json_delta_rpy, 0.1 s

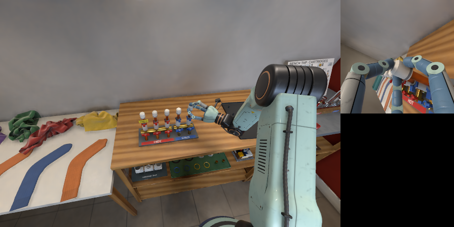R 568 -22 1064, 72 70 -2, 0 -2 -100, 21, tips 0 -15 145, 18 10 146, -18 10 146. Base. Head -11 45. Camera 50 195 1561, 69 -13 -71, -18 -98 0

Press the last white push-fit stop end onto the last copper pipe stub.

{"arm": {"position": {"x": 0.0, "y": 0.0, "z": -2.5}, "grip": 0.04}}
